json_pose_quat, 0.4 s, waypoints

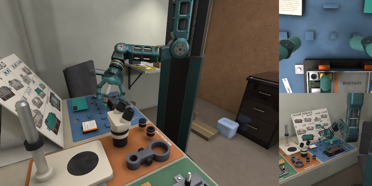R 322 -210 867, 25 -15 -96, -86 -49 -14, 82, tips 0 -50 152, 43 25 152, -41 24 152. Base. Camera 769 213 1160, -80 -46 -38, -50 86 2
{"arm": {"position": [0.322, -0.210, 0.867], "rotation": [0.003, 0.850, -0.506, 0.147], "gripper": 0.082, "thumb": [0.000, -0.050, 0.152], "index": [0.043, 0.025, 0.152], "middle": [-0.041, 0.024, 0.152]}, "base": [0.000, 0.000, 0.000]}

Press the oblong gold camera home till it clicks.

{"arm": {"position": [0.323, -0.211, 0.860], "gripper": 0.086, "index": [0.044, 0.025, 0.152], "middle": [-0.046, 0.027, 0.153]}}
